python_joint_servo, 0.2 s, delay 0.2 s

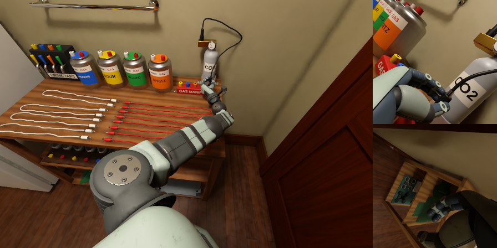R joints 162 23 -36 117 58 -40 -3, 165 -505 165, -65 39 -66, -12 -90 -41, 26, tips 13 20 104, 20 58 105, 5 59 105, -8 34 56. L joints 75 7 -21 28 61 5 141, 654 547 90, 87 49 8, 50 -87 0, 10, tips 13 -28 104, 21 -50 105, 6 -51 106, -8 -37 47. Torso joints 594. Base. Head 52 50. Camera 100 59 583, 40 50 -77, 78 -62 0
right.servo_j([2.824, 0.394, -0.632, 2.036, 1.005, -0.696, -0.055])
right.gripper.move(0.026)
right.move_thumb(0.013, 0.020, 0.104)
right.move_index(0.020, 0.058, 0.105)
right.move_middle(0.005, 0.059, 0.105)
right.move_ring(-0.008, 0.034, 0.056)
left.servo_j([1.317, 0.115, -0.370, 0.496, 1.060, 0.079, 2.462])
left.gripper.move(0.010)
left.move_thumb(0.013, -0.028, 0.104)
left.move_index(0.021, -0.050, 0.105)
left.move_middle(0.006, -0.051, 0.106)
left.move_ring(-0.008, -0.037, 0.047)
torso.move(0.594)
base.move(0.000, 0.000, 0.000)
head.move(0.900, 0.873)

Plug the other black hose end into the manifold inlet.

right.servo_j([2.822, 0.393, -0.630, 2.034, 1.006, -0.699, -0.055])
right.move_middle(0.005, 0.059, 0.106)
right.move_ring(-0.008, 0.034, 0.055)
left.servo_j([1.334, 0.113, -0.364, 0.524, 1.054, 0.087, 2.463])
left.gripper.move(0.000)
left.move_thumb(0.015, -0.051, 0.095)
left.move_index(0.018, -0.040, 0.101)
left.move_middle(0.004, -0.039, 0.100)
